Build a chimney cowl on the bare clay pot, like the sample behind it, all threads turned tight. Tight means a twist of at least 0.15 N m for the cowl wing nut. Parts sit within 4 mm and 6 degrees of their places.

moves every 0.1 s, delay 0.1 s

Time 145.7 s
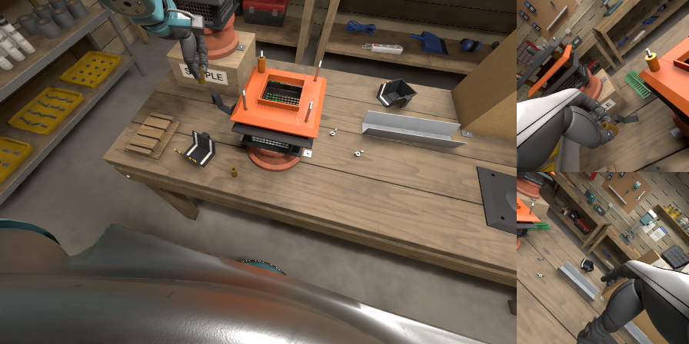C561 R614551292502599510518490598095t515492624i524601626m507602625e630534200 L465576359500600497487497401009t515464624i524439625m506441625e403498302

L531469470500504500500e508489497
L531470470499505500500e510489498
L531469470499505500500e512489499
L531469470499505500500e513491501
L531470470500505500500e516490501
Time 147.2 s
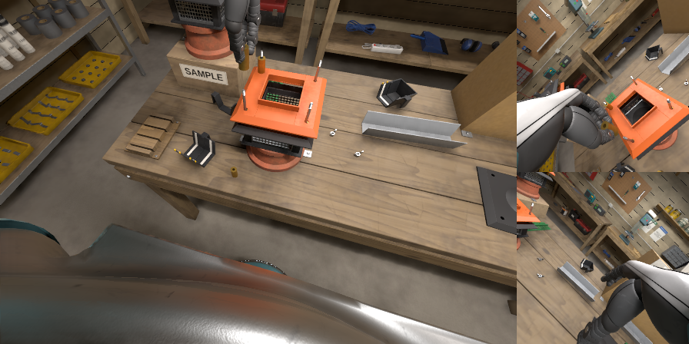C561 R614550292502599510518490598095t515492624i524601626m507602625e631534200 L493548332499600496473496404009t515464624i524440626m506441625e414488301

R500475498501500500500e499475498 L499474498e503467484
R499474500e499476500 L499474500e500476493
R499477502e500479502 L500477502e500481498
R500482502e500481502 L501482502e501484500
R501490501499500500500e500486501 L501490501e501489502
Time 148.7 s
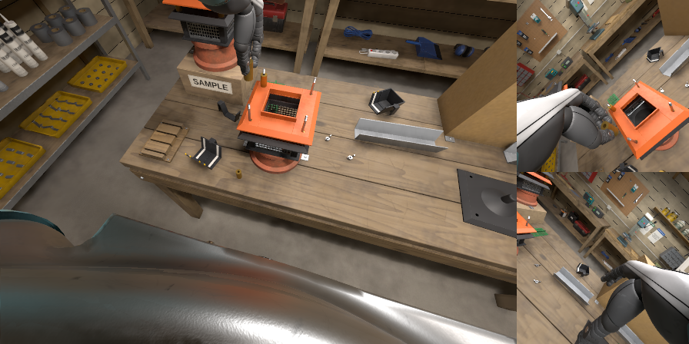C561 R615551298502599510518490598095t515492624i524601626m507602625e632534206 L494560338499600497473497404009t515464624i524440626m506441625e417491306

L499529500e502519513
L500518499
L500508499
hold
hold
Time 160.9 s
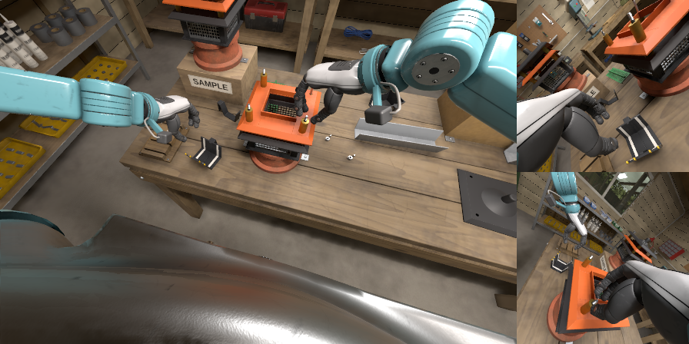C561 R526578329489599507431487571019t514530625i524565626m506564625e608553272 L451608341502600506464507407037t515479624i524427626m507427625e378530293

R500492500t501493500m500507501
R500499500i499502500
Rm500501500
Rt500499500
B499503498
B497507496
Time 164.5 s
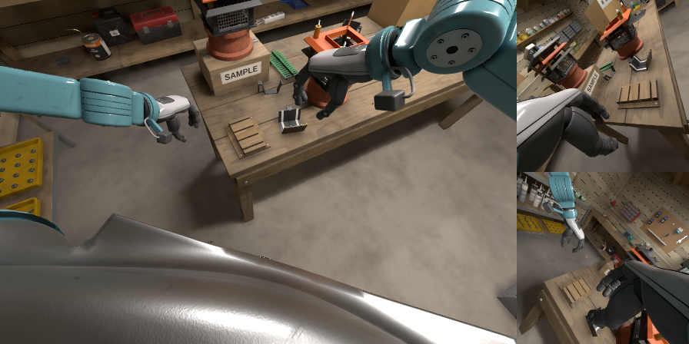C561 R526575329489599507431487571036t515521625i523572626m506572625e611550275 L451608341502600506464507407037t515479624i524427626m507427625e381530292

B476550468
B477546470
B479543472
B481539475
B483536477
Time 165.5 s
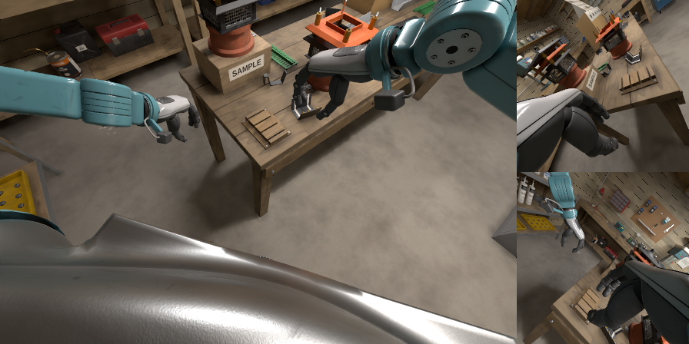C561 R526575329489599507431487571036t515521625i523572626m506572625e609550274 L451608341502600507464507407037t515479624i524427626m507427625e379530292

B495509494
B497505497
hold
B501503499
B502507497
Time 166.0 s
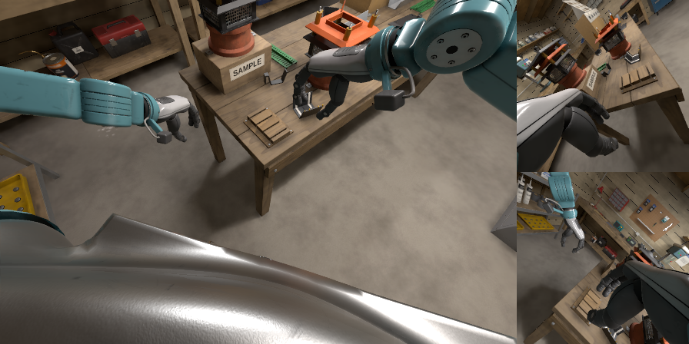C561 R526575329489599507431487571036t515521625i523572626m506572625e608550273 L451608341502600507464507407037t515479624i524427626m507427625e379530293

B502512495
B502516494
B502519492
B503523491
B503527489
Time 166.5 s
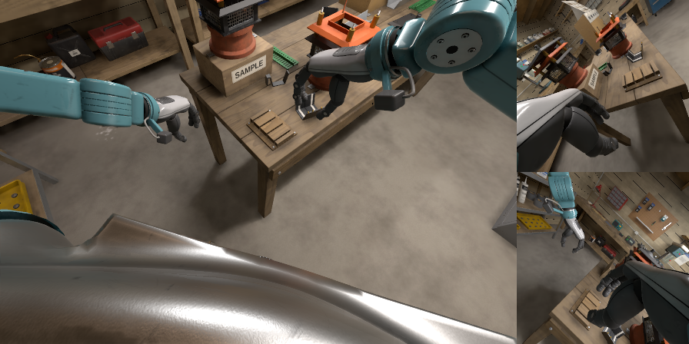C561 R526575329489599507431487571036t515521625i523572626m506572625e609550273 L451608341502600506464507407037t515479624i524427626m507427625e379530292

B504530488
B505533487
B505537485
B506540484
B506543483
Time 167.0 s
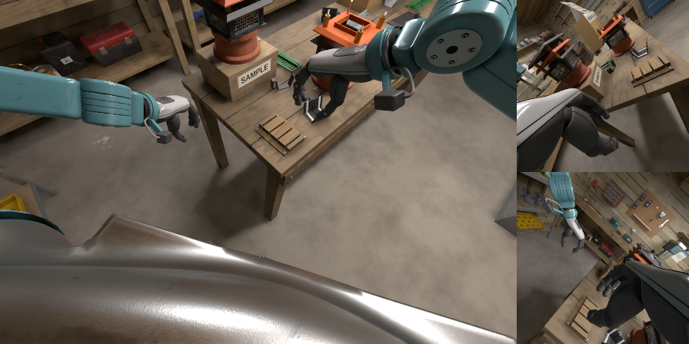C561 R526575329489599507431487571036t515521625i523572626m506572625e610550273 L451608341502600506464507407037t515479624i524427626m507427625e380530291

B507546481
B507549480
B508552479
B508555478
B508558477
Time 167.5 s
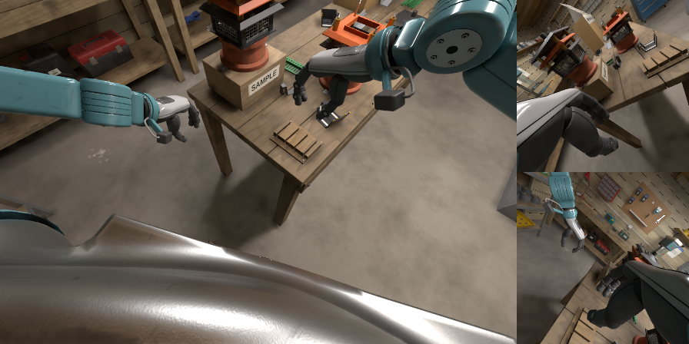C561 R526575329489599507431487571036t515521625i523572626m506572625e611550273 L451608341502600506464507407037t515479624i524427626m507427625e381530290

B509560476
B510562475
B510564474
B510565474
B510567473
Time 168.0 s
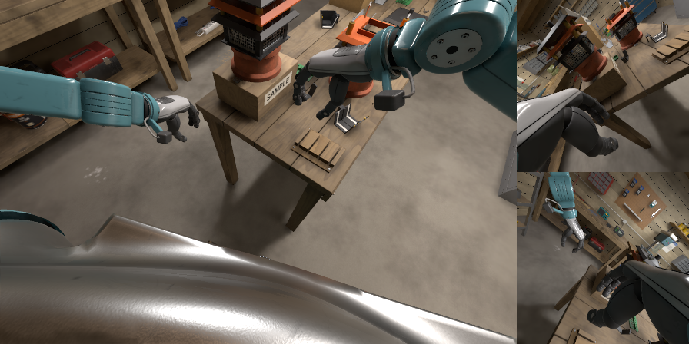C561 R526575329489599507431487571036t515521625i523572626m506572625e611550273 L451608341502600506464507407037t515479624i524427626m507427625e381530290

B511569472
B511571472
B511571472
B511572471
B511573470
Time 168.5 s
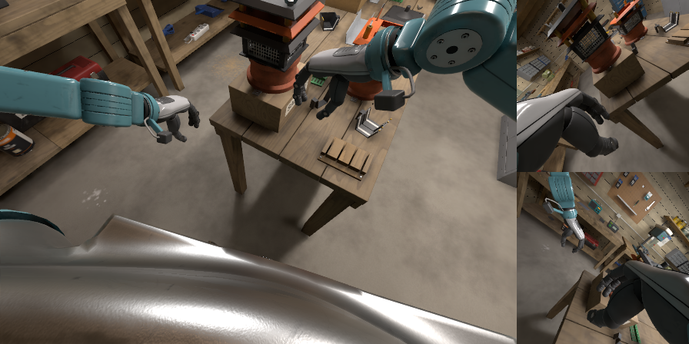C561 R526575329489599507431487571036t515521625i523572626m506572625e611550273 L451608341502600506464507407037t515479624i524427626m507427625e382530290

B512574470
B512574470
B511574470
B511574470
B512574471
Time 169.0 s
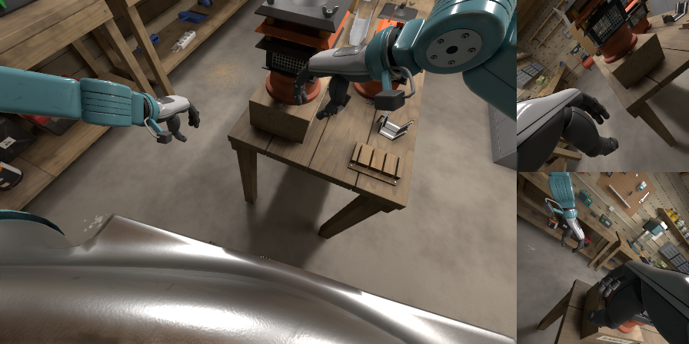C561 R526575329489599507431487571036t515521625i523572626m506572625e611550273 L451608341502600506464507407037t515479624i524427626m507427625e381530290

B512573471
B511572471
B511572471
B511571471
B511569472
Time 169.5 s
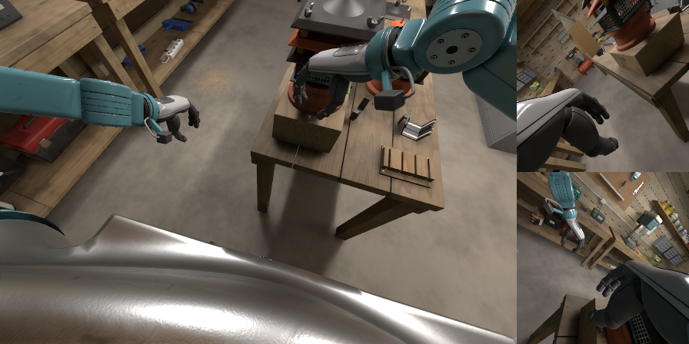C561 R526575329489599507431487571036t515521625i523572626m506572625e611550273 L451608341502600507464507407037t515479624i524427626m507427625e381530290

B510568473
B510566473
B510565474
B510563475
B509560476
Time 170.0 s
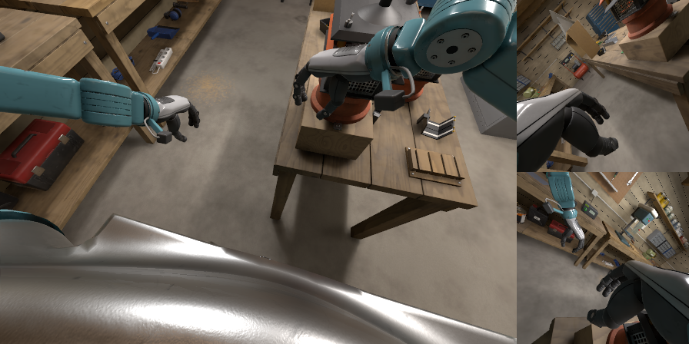C561 R526575329489599507431487571036t515521625i523572626m506572625e611550273 L451608341502600506464507407037t515479624i524427626m507427625e381530290

B509558477
B508556478
B508553478
B507550479
B507547481
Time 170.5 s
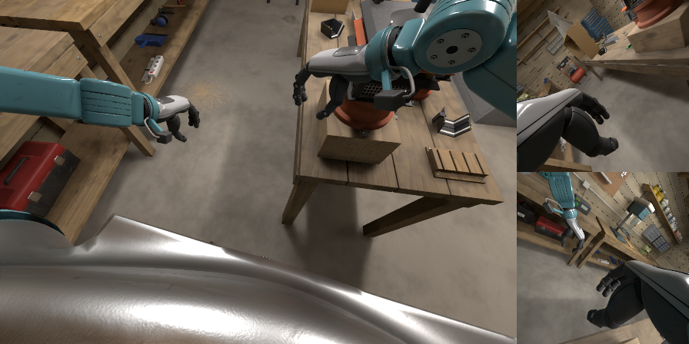C561 R526575329489599507431488571036t515521625i523572626m506572625e611550273 L451608341502600506464507407037t515479624i524427626m507427625e381530290

B506544483
B506541484
B506538484
B505535486
B504531488
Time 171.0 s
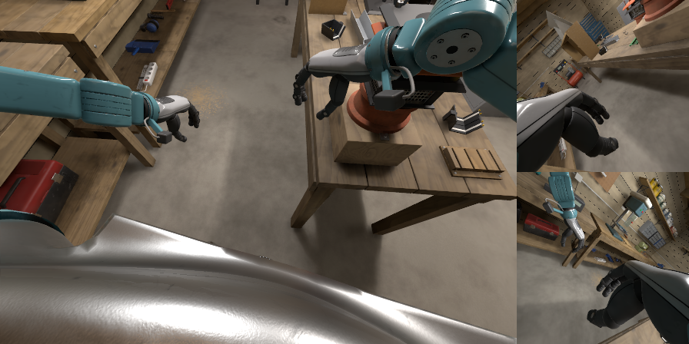C561 R526575329489599507431488571036t515521625i523572626m506572625e610550273 L451608341502600506464507407037t515479624i524427626m507427625e380530291

B504527489
B503524490
B503521492
B502517493
B502512495
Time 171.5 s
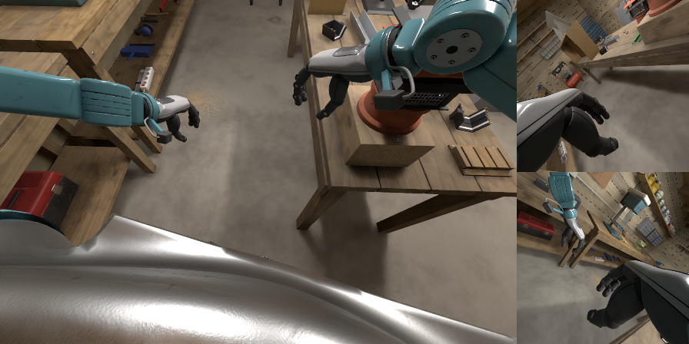C561 R526575329489599507431488571036t515521625i523572626m506572625e609550273 L451608341502600506464507407037t515479624i524427626m507427625e379530292

B501508497
B501505498
B501503498
B502505495
B505511490
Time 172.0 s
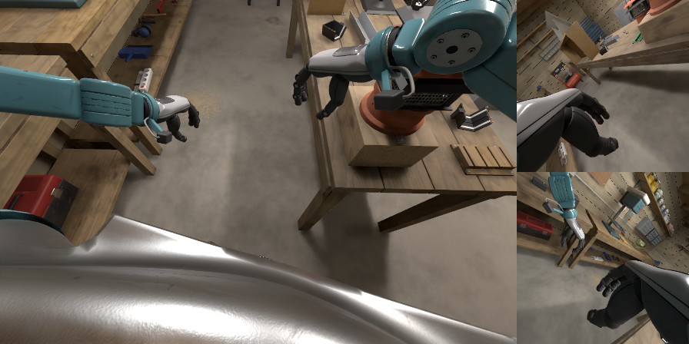C561 R526575329489599507431488571036t515521625i523572626m506572625e608550273 L451608341502600506464507407037t515479624i524427626m507427625e379530292

B510519483
B514526477
B517532471
B520537466
B523543461
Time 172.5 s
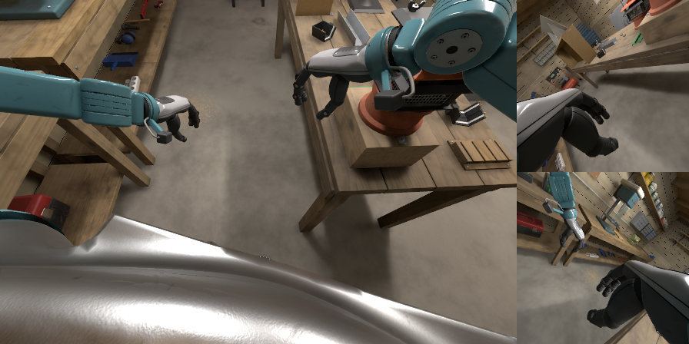C561 R526575329489599507431487571036t515521625i523572626m506572625e609550273 L451608341502600506464507407037t515479624i524427626m507427625e379530290

B526547457
B528551453
B530554450
B532557447
B534559445
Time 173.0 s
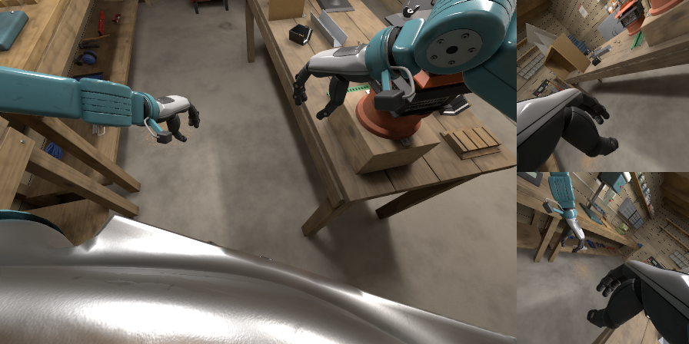C561 R526575329489599507431487571036t515521625i523572626m506572625e610550273 L451608341502600506464507407037t515479624i524427626m507427625e380530288

B535561444
B535561444
B534561444
B534560444
B533558446
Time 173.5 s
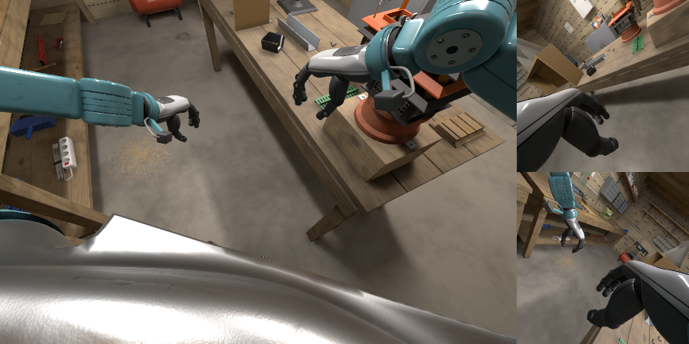C561 R526575329489599507431487571036t515521625i523572626m506572625e610550273 L451608341502600506464507407037t515479624i524427626m507427625e380530288

B531555448
B529552451
B527549455
B525545459
B522540463
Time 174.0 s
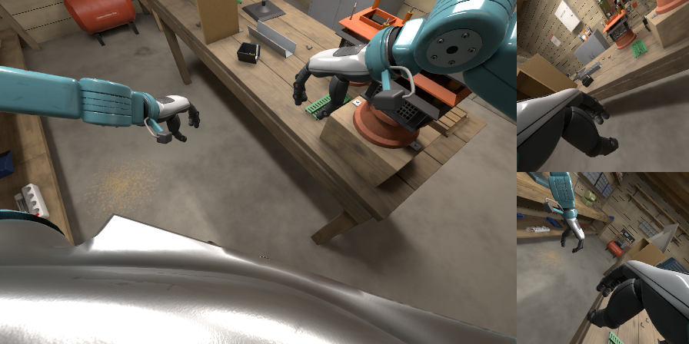C561 R526575329489599507431487571036t515521625i523572626m506572625e610550273 L451608341502600506464507407037t515479624i524427626m507427625e380530289

B519535468
B515529474
B511522480
B508515486
B505509492
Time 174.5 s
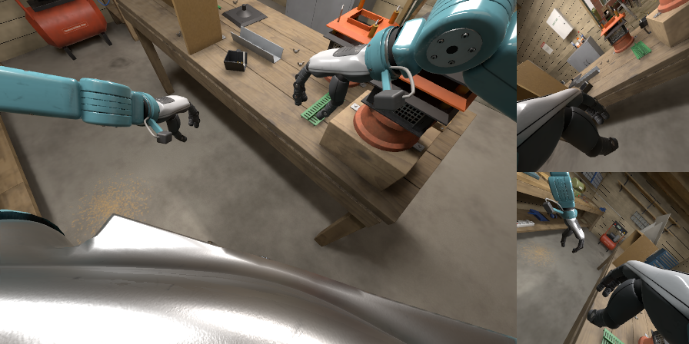C561 R526575329489599507431488571036t515521625i523572626m506572625e609550273 L451608340502600506464507407037t515479624i524427626m507427625e379530291

hold
B500503499
B501506499
B502511498
B504516496
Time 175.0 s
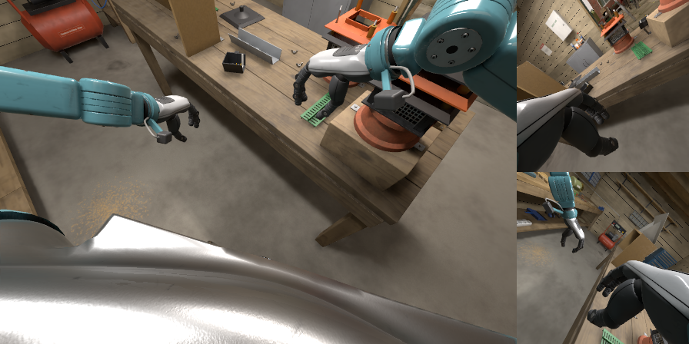C561 R526575329489599507431487571036t515521625i523572626m506572625e608550273 L451607341502600507464507407037t515479624i524427626m507427625e379530292

B505520495
B506523494
B506527493
B507531493
B508534492
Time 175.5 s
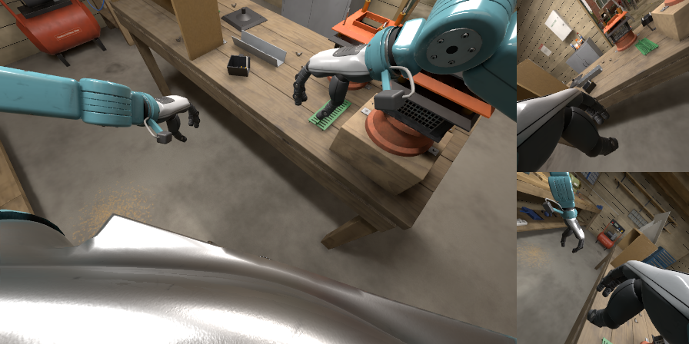C561 R526575329489599507431487571036t515521625i523572626m506572625e609550273 L451608341502600506464507407037t515479624i524427626m507427625e380530291

B509537491
B510541490
B511544489
B512547488
B512550487
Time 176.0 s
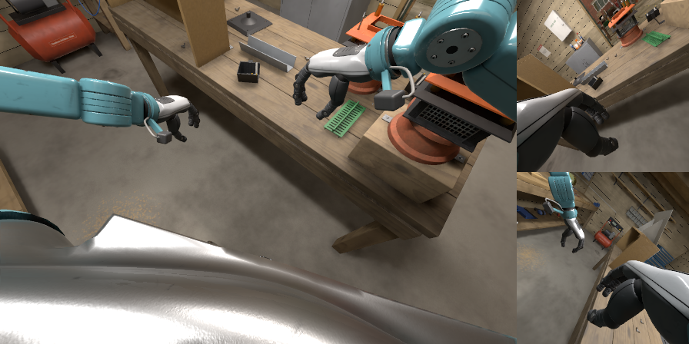C561 R526575329489599507431487571036t515521625i523572626m506572625e610550272 L451608341502600506464507407037t515479624i524427626m507427625e381530291

B513553487
B514556486
B514559486
B515561485
B516562485
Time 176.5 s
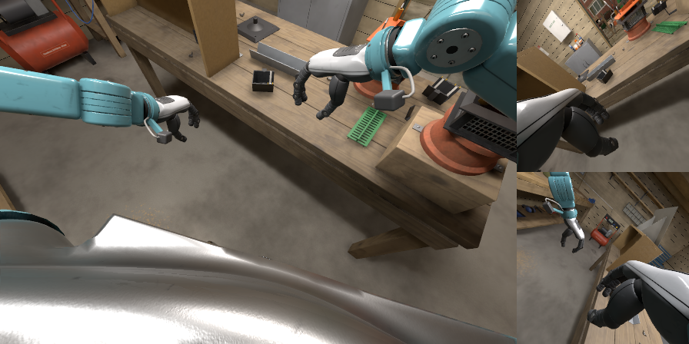C561 R526575329489599507431487571036t515521625i523572626m506572625e611550272 L451608341502600506464507407037t515479624i524427626m507427625e381530290

B516564484
B516566484
B517568483
B517569483
B517570482
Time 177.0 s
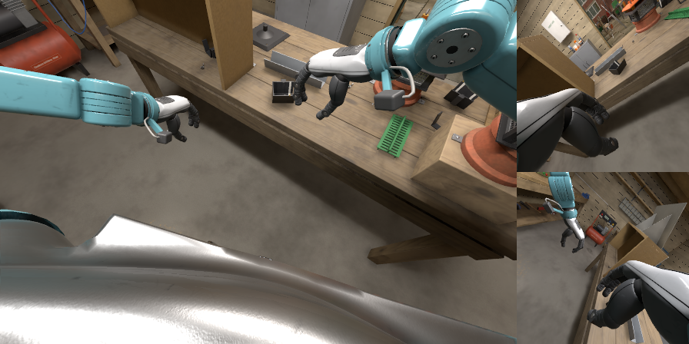C561 R526575329489599507431487571036t515521625i523572626m506572625e611550272 L451608341502600507464507407037t515479624i524427626m507427625e382530290

B518571482
B518572482
B518573483
B518573483
B518572482
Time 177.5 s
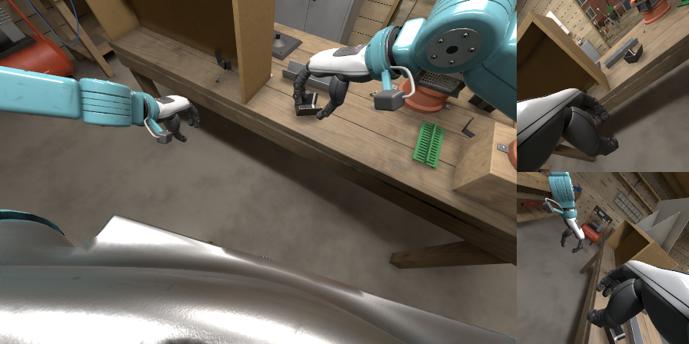C561 R526575329489599507431487571036t515521625i523572626m506572625e612550272 L451608341502600506464507407037t515479624i524427626m507427625e382530290

B518572482
B518571482
B518571482
B517570483
B517569483
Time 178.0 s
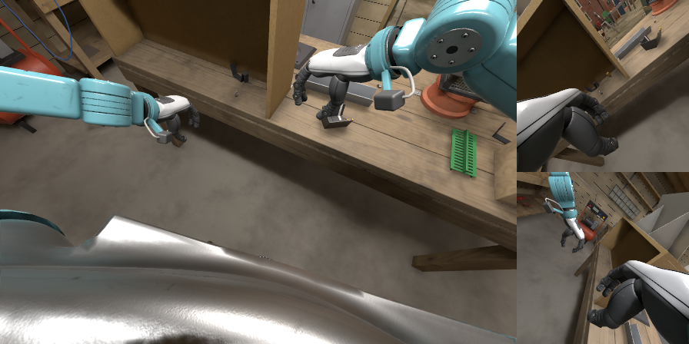C561 R526575329489599507431487571036t515521625i523572626m506572625e611550272 L451608341502600506464507407037t515479624i524427626m507427625e382530290

B517567483
B516566484
B516564485
B515562485
B515560485
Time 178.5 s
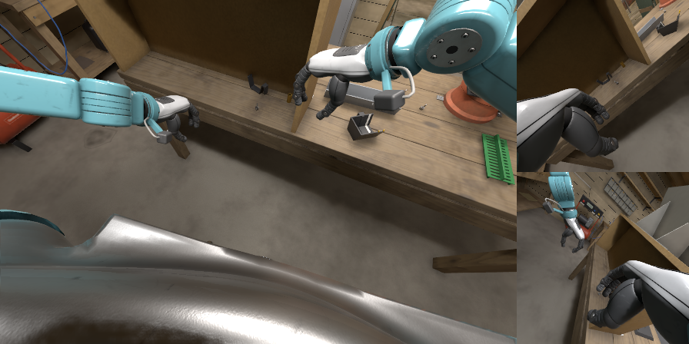C561 R526575329489599507431488571036t515521625i523572626m506572625e611550272 L451608341502600506464507407037t515479624i524427626m507427625e381530290

B514558485
B513555486
B513552487
B512549488
B511547489
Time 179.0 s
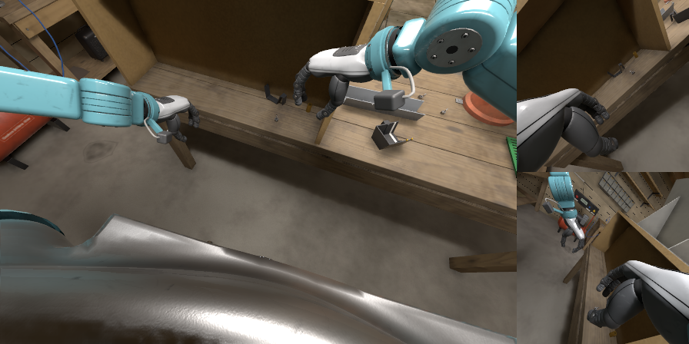C561 R526575329489599507431488571036t515521625i523572626m506572625e611550272 L451608341502600506464507407037t515479624i524427626m507427625e381530291

B511544490
B510540490
B509536491
B508533492
B507530493
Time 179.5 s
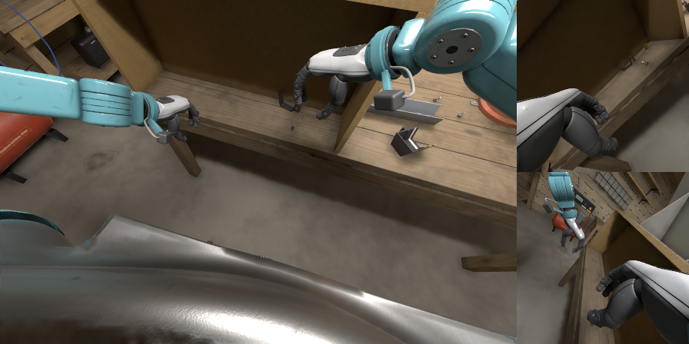C561 R526575329489599507431488571036t515521625i523572626m506572625e610550272 L451608341502600506464507407037t515479624i524427626m507427625e380530291

B506526493
B505522494
B504518496
B503514497
B502510497
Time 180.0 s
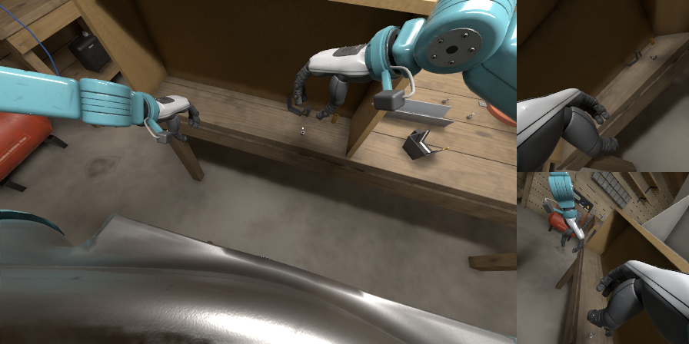C561 R526575329489599507431488571036t515521625i523572626m506572625e609550273 L451608341502600506464507407037t515479624i524427626m507427625e379530292

B502506498
hold
hold
hold
hold
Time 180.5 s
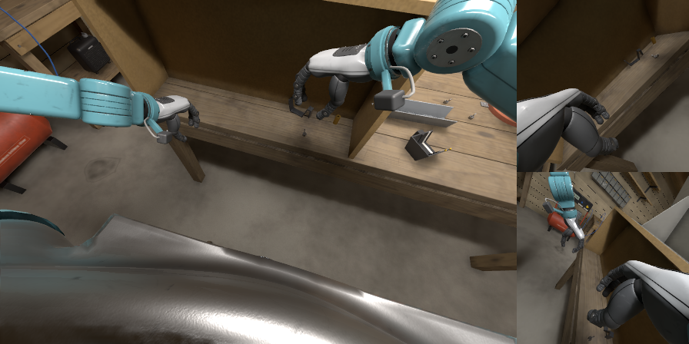C561 R526575329489599507431488571036t515521625i523572626m506572625e608550273 L451608341502600506464507407037t515479624i524427626m507427625e378530293

hold
hold
L497499499
L481497495500502500500
L464495490499503500500
L456494485498504500500e472562422
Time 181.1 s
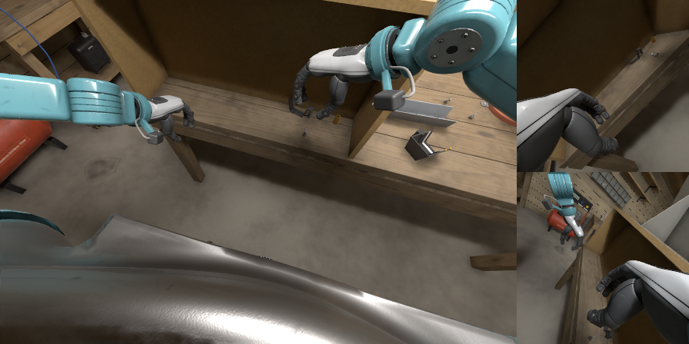C561 R526575329489599507431487571036t515521625i523572626m506572625e608550273 L445607339502600506462506408037t515479624i524427626m507427625e375532287

L454495483498506500500e486559422
L449495483499506501500
L446494484499505502500
L457495487499504502500e504516458
L479497493499503501500
